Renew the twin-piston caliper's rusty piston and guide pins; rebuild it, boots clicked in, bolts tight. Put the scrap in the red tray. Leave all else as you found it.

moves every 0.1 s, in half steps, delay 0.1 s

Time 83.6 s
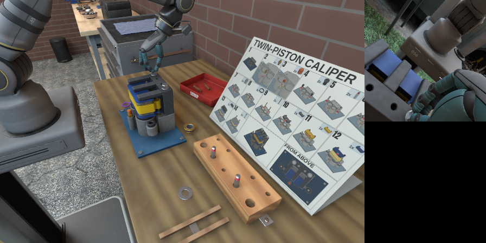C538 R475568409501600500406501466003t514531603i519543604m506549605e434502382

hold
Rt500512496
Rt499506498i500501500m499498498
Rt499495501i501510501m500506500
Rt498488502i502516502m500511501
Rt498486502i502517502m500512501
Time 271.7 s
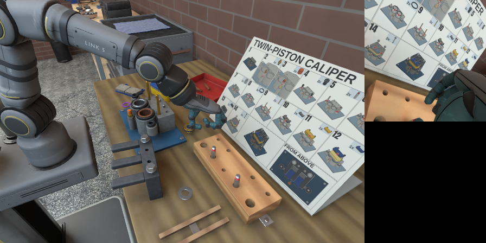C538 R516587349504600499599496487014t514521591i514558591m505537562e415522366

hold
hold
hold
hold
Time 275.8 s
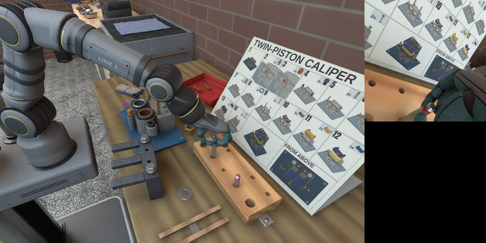C538 R519594345505600499598495483002t515527590i517547591m505537558e418524365

hold
hold
Ri500490494m500500498
hold
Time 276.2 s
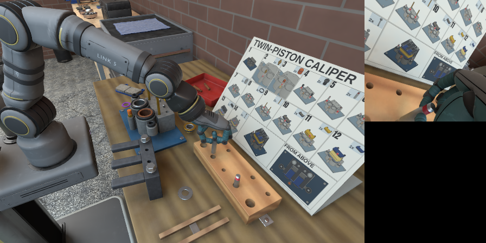C538 R519593345505600499598495483002t515527590i518547592m505537556e417524365

R499498502
R490492511500496500500m500501498
R478480525500492500500
R458462546500486500500
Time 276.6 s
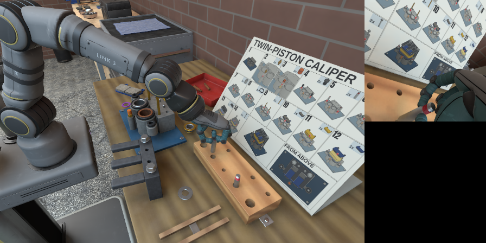C538 R518592347505600499599495484002t514528590i520546592m505537553e416523366

R439444565500480500500t503508496i497492494
R424432580500474500500t503505498i497494496
R415424589500470500500i497495496
R410422593500470500500t502506498
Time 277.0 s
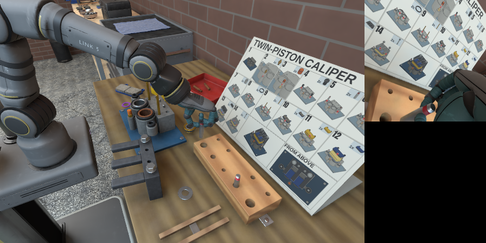C538 R508583357506600499600494495003t516527590i516547592m505538553e404519368

R409420595500468500500t501507497i501494496
R409420595500470500500t501508497i501493496
R410420593502468501500t501509496i502492495
R412424594502470501500t501510496i502491495
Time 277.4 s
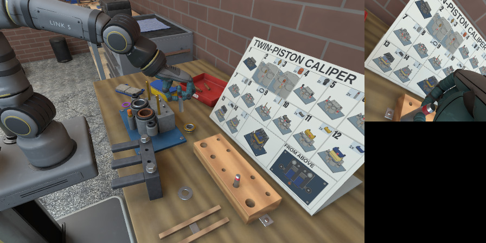C538 R494571371507600500599493511002t516527590i515547592m505538553e388517369

R413432592502470501500e418508509
R413454592500470500500i501490494
R413474592500470500500
R409494597500468500500
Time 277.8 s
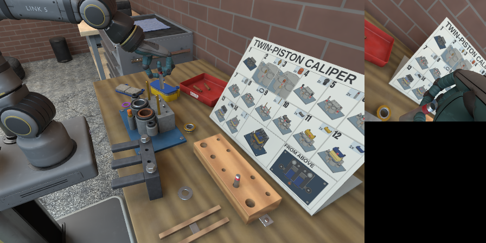C538 R481562385507600501596493526002t516528590i518547592m505538553e375519370

R404506601500466500500
R406520597500466500500
R413534592500470500500
R423554582502472501500
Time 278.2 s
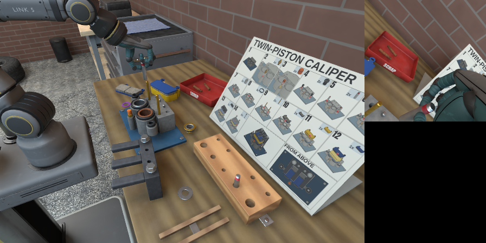C538 R467564400507600502590492542002t516528590i518547592m505538553e365522368

R432570573502476501500
R446576555502480501500
R462576539
R480568521499492502500
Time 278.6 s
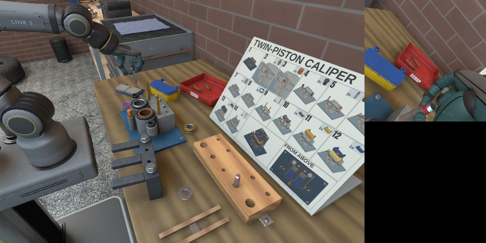C538 R457575410507600503585492552002t516528590i518547592m505538553e360524366

R491560509
R498542504
hold
hold
